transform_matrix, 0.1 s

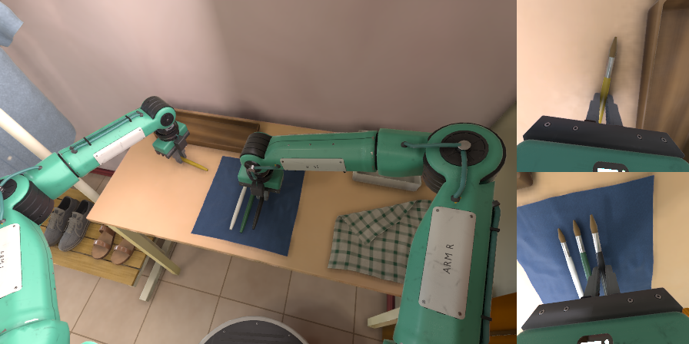R 551 -33 40, 1 0 -100, -20 -98 0, 11. L 701 252 12, 0 0 -100, 91 -42 0, 11. Base. Camera 173 -84 751, 54 8 -84, 6 -100 -6
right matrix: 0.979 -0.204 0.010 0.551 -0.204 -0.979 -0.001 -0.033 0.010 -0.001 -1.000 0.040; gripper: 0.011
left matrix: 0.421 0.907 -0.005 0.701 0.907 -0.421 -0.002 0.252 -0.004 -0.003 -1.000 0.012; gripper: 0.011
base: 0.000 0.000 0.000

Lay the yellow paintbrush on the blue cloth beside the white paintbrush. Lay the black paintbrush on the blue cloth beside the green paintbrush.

right matrix: 0.979 -0.204 0.010 0.550 -0.204 -0.979 -0.003 -0.027 0.011 0.001 -1.000 0.019; gripper: 0.000
left matrix: 0.421 0.907 -0.005 0.701 0.907 -0.421 0.000 0.251 -0.002 -0.004 -1.000 0.013; gripper: 0.000
